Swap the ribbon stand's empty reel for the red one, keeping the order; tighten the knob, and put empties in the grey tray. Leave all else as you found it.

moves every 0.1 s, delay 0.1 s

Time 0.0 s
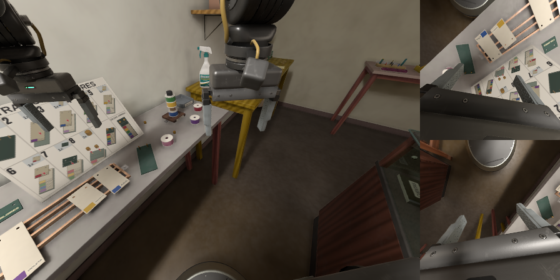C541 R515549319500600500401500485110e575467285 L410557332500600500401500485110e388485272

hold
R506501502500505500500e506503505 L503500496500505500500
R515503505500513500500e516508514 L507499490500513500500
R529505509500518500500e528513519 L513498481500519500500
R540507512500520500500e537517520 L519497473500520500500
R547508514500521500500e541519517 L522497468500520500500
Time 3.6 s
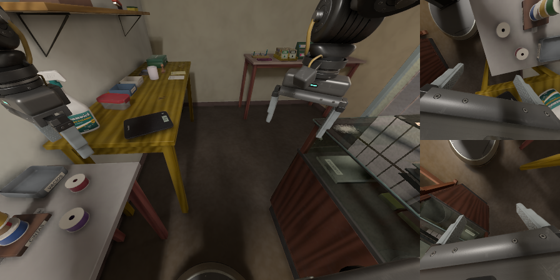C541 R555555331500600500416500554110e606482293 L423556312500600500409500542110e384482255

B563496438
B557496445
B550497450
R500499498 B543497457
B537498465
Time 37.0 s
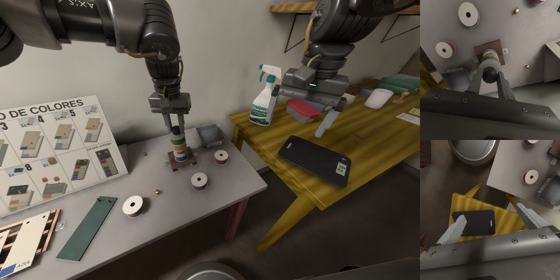C541 R554555332500600500416500554110e607482294 L472575352500600500400500508030e429497306

R489500503500501500460 L500492500500502500500
R476500506500501500460 L499483499500504500500
R460500510500501500460 L491476495500505500500
R450500512500501500464 L481476490500505500500
R444500513500502500500 L468482482500504500500e471483481
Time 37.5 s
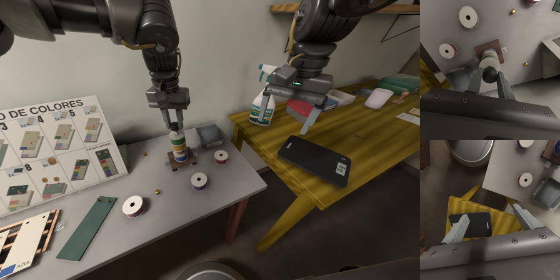C541 R546555334500600500417500555089e599481298 L470570352500600500401500513030e429494303

R443500514 L457489476500504500500e458486479
R444500514 L452496472499504500500e450491478
R444499514500501500500 L451499472499505500500e450495477
R444500514500502500500 L451500472500505500500e453496474
R445500514501502501500 L452500472500504500500e459493467
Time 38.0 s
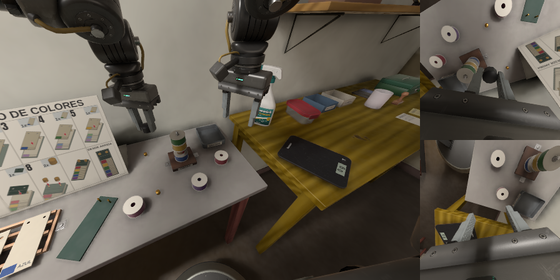C541 R518556341500600499418501557068e573480307 L451565340500600500402500520030e408489292

R445500514501502501500 L452499472500504501500e462493465
R445501514 L452499471499504501500e462497466
R446507514500501500500 L452499472499504500500e462502467
R448514514500501500500 L453500474499504500500e465505467
R453525512501502500500 L461500479500505500500e472505472
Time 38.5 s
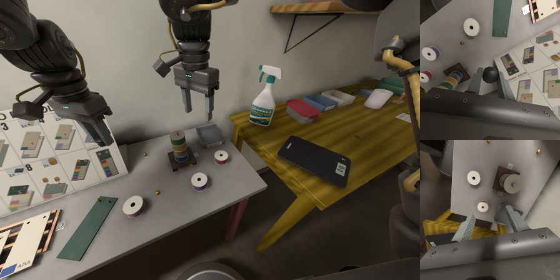C541 R489557348500600499420501559068e542485309 L426565326501600500404500528030e387487275

R461535510 L472500484500505501500
R475545508501501501500 L487499491
R487550505500501501500
R496544503500501501500 L501499501
R499531501 L501500501
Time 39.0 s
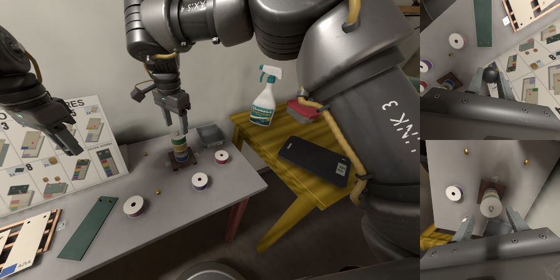C541 R472575352501600500421501561068e526498315 L414565319500600500406500533030e379489266

R500516499
hold
hold
R501500500500500500481
hold
